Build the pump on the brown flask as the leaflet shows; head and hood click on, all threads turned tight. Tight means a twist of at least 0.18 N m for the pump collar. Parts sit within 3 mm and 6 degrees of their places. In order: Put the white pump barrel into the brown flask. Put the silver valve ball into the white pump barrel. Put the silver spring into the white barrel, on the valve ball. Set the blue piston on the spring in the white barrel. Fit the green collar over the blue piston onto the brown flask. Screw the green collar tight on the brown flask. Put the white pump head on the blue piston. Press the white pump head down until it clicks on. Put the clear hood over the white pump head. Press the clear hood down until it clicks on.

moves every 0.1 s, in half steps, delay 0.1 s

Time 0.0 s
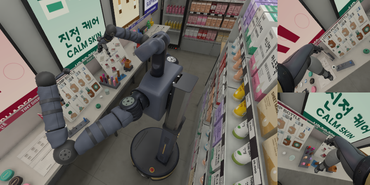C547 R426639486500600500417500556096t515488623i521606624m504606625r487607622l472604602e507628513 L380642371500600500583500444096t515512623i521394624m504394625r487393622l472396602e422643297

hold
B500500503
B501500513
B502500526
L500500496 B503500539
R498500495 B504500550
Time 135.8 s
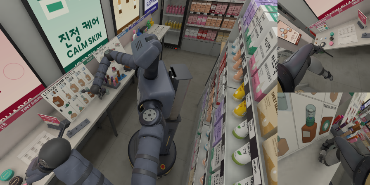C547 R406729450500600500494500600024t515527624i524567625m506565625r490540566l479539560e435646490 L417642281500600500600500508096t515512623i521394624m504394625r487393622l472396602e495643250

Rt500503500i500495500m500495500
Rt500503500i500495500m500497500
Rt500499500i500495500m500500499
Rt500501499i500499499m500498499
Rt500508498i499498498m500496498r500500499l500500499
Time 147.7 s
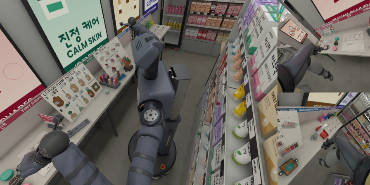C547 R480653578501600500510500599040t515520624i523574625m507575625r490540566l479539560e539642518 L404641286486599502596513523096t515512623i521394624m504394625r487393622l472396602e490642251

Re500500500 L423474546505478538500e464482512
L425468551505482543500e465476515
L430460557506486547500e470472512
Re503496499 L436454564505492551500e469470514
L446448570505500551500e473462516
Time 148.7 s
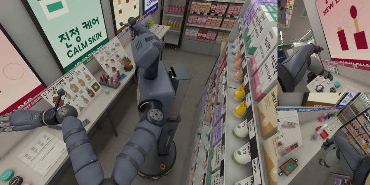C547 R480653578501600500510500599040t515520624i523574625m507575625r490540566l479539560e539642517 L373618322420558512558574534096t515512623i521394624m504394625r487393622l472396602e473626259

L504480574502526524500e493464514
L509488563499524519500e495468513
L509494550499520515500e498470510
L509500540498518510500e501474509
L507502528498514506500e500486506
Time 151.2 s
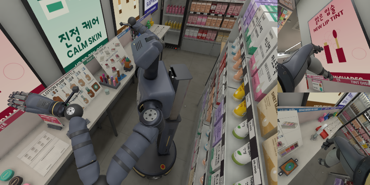C547 R480652578501600500510500599040t515520624i523574625m507575625r490540566l479539560e539641517 L375614343415541534549585520096t515512623i521394624m504394625r487393622l472396602e461651267

Le478572541
Le478570547
Le478570554
Le479570563
Le478568571
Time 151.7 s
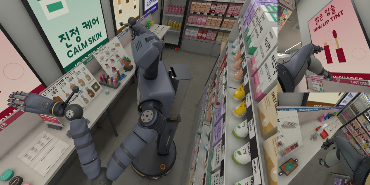C547 R480653578501600500510500599040t515520624i523574625m507575625r490540566l479539560e539641517 L375614343415541534549585520096t515512623i521394624m504394625r487393622l472396602e456670278

Le479564580
Le481558587
Le483552592
Le483546598
Le485538603
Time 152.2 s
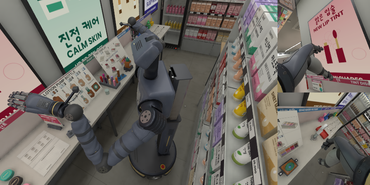C547 R480653578501600500510500599040t515520624i523574625m507575625r490540566l479539560e539641517 L375614343415541535549585520096t515512623i521394624m504394625r487393622l472396602e451686299

Le489524586
L500500500500500500500
hold
hold
hold
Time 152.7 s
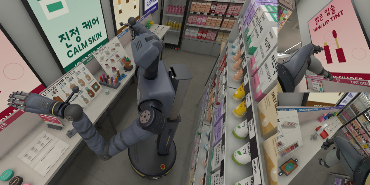C547 R480653578501600500510500599040t515520624i523574625m507575625r490540566l479539560e539641517 L375614343415541535549585520096t515512623i521394624m504394625r487393622l472396602e449691315

R464492489501492509500e494492504
R424484476502482518500e481492510
R393476460501476526500e469500514
R381472447498472529500e462510516
R373468434496470533500e451512518
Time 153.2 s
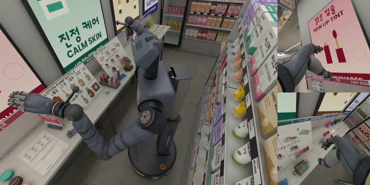C547 R462649572487599499497500600040t515520624i523574625m507575625r490540566l479539560e536640519 L375614343415541535549585520096t515512623i521394624m504394625r487393622l472396602e449691315

R373466423494470534500e449510517
R381466417490470533500e452510514
R394466413488470532500e453508512
R400464403486470531500
R405464394483470530500
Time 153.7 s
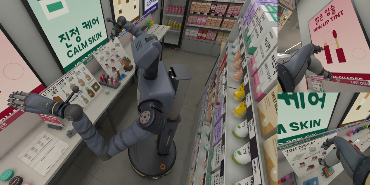C547 R430640551460591485469502595040t515520624i523574625m507575625r490540566l479539560e523643523 L375614343415541534549585520096t515512623i521394624m504394625r487393622l472396602e449691315

R412462388478470530500
R419460385476470530500
R430458380475472527500
R439458377472472524500
R448456372468470522500
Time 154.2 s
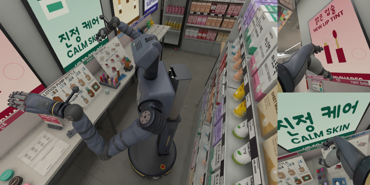C547 R407628519447572456443509582040t515520624i523574625m507575625r490540566l479539560e511642525 L375614343415541534549585520096t515512623i521394624m504394625r487393622l472396602e449691315

R455452368466468522500
R466450368463470520500
R476450369461470518500
R487446369458468514500
R496442368453468510500
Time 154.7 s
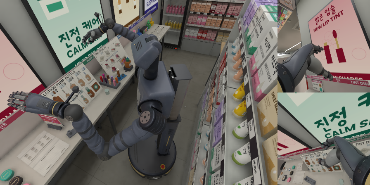C547 R397614482454543422421520558040t515520624i523574625m507575625r490540566l479539560e501639526 L375614343415541535549585520096t515512623i521394624m504394625r487393622l472396602e449691315

R505438367448466508500
R515432369445464505500
R525426375440462501500
R533422384437462496500e461486490
R538422399436462489500e464482489
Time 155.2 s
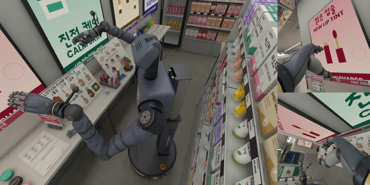C547 R401594447482495402407534515040t515520624i523574625m507575625r490540566l479539560e489637525 L375614343415541535549585520096t515512623i521394624m504394625r487393622l472396602e449691315

R541422413437460485500
R538426431439462481500
R534428449440464478500
R530430464440462473500
R527432474441462469500
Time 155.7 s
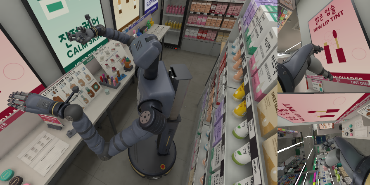C547 R412572427509442419418542461040t515520624i523574625m507575625r490540566l479539560e479633522 L375614343415541535549585520096t515512623i521394624m504394625r487393622l472396602e449691315

R519438484442462466500
R514442492445462465500
R504450501447464465500
R495458509449464464500
R484466515451464460500
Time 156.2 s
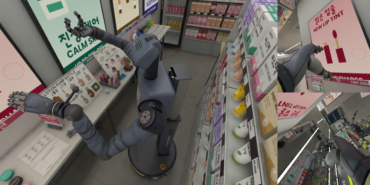C547 R415555426505408462452531418040t515520624i523574625m507575625r490540566l479539560e465639517 L375614343415541535549585520096t515512623i521394624m504394625r487393622l472396602e449691315

R476470519450462456500
R469478520448462455500
R463488520451462454500
R454498519454464453500
R451504518455464454500
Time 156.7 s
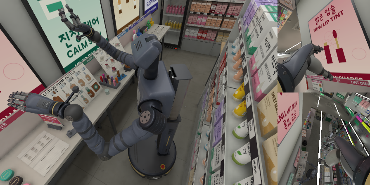C547 R406549433471404502491500400040t515520624i523574625m507575625r490540566l479539560e448654504 L375614343415541534549585520096t515512623i521394624m504394625r487393622l472396602e449691315

R445514516455464454500
R441522514454462451500e454558406
R437532509457462450500e460554402
R437538504459464450500e468544407
R438546500459466450500
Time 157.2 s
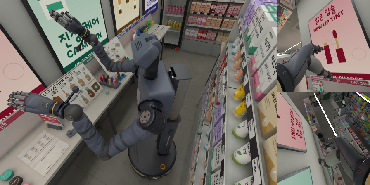C547 R388556438429433519516458411040t515520624i523574625m507575625r490540566l479539560e435668482 L375614343415541534549585520096t515512623i521394624m504394625r487393622l472396602e449691315

R440552495459466449500
R442560489462466447500
R444564485463468450500
R454558485469472458500
R469544486478480468500
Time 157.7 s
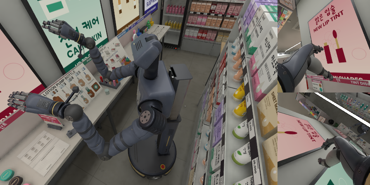C547 R372573435403478509512423438040t515520624i523574625m507575625r490540566l479539560e431677460 L375614343415541535549585520096t515512623i521394624m504394625r487393622l472396602e449691315

R486524493487490482500
hold
hold
hold
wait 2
B500500499
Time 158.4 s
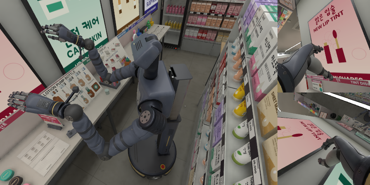C547 R369578434401489503507417445040t515520624i523574625m507575625r490540566l479539560e431679455 L375614343415541535549585520096t515512623i521394624m504394625r487393622l472396602e449691315

R500500500 B500500494
B500500488
B500500480
B500500474
R501500503 L500500504 B500500468
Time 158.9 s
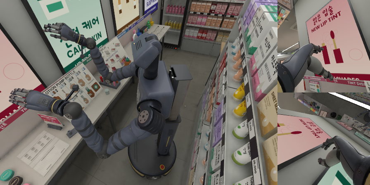C547 R370578440401489507505417444040t515520624i523574625m507575625r490540566l479539560e433679458 L373614349417541538550585518096t515512623i521394624m504394625r487393622l472396602e447691318

R501500503 B500500463
B500500457
R501500503 B500500451
L499498502 B500500445
B500500440
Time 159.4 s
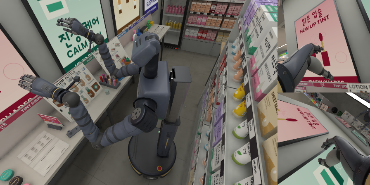C547 R380578464403489523496417444040t515520624i523574625m507575625r490540566l479539560e444679471 L369614374424541551552585510096t515512623i521394624m504394625r487393622l472396602e437691330

B500500436
R502498501 L502500501 B500500432
L502500501 B500500429
B500500425
R502500501 B500500422
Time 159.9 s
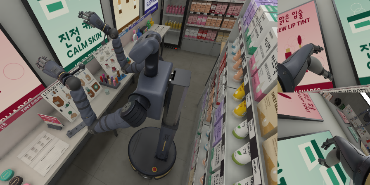C547 R404578497412489546482417447040t515520624i523574625m507575625r490540566l479539560e466679488 L370614413439541568553585497096t515512623i521394624m504394625r487393622l472396602e426691353

B500500419
L502498501 B500500417
B500500415
B500500414
B500500413
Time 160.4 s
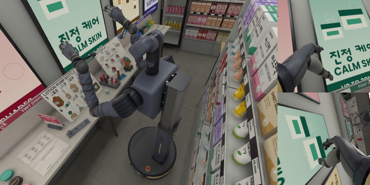C547 R443578529430489571467417455040t515520624i523574625m507575625r490540566l479539560e499679501 L385614459462541583549585481096t515512623i521394624m504394625r487393622l472396602e420691385

B500500413
R503500499 B500500413
B500500414
B500500416
B500500418
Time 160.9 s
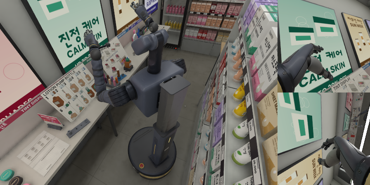C547 R492578548456489589454417468040t515520624i523574625m507575625r490540566l479539560e536679504 L415614500491541591541585466096t515512623i521394624m504394625r487393622l472396602e424691418

B500500420
B500500423
B500500426
R498498499 B500500430
B500500434
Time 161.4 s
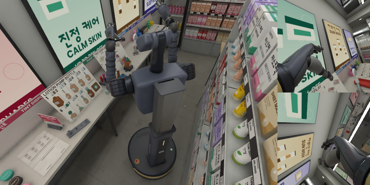C547 R539578551483489598447417482040t515520624i523574625m507575625r490540566l479539560e569679495 L451614526517541590529585456096t515512623i521394624m504394625r487393622l472396602e437691446

B500500438
B500500443
L498500499 B500500448
R498500499 B500500454
L496500499 B500500460
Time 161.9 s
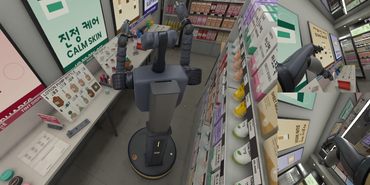C547 R573578544505489599445417494040t515520624i523574625m507575625r490540566l479539560e592679483 L482614539536541584519585451096t515512623i521394624m504394625r487393622l472396602e452691464

B500500466
B500500472
B500500478
R498500499 L498500499 B500500484
R496500500 L496500499 B500500490
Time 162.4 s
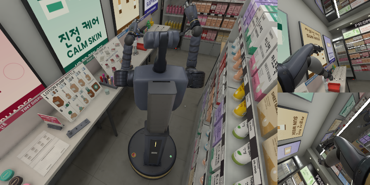C547 R590578538516489598444417500040t515520624i523574625m507575625r490540566l479539560e602679474 L499614543545541580514585449096t515512623i521394624m504394625r487393622l472396602e461691473

B501500495
B508500495
B519500488
B531499479
R506506513 L506506513 B541499471
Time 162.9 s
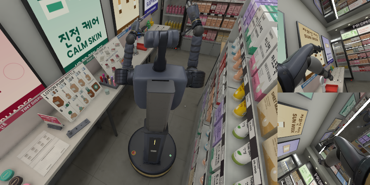C547 R594577539519489597444417502040t515520624i523574625m507575625r490540566l479539560e605679475 L504613547548540578512585449096t515512623i521394624m504394625r487393622l472396602e464691478

B550498467
B558498462
B563498458
B566497456
R504502501 B566497454
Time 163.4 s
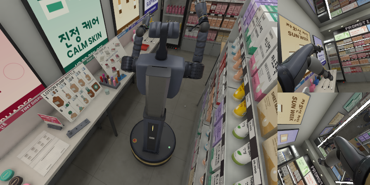C547 R618578558533489594445417510040t515520624i523574625m507575625r490540566l479539560e619679491 L530614579558541571505585447096t515512623i521394624m504394625r487393622l472396602e480691513

L504500500 B565497456
B561498459
B556498463
B548498468
B538499474
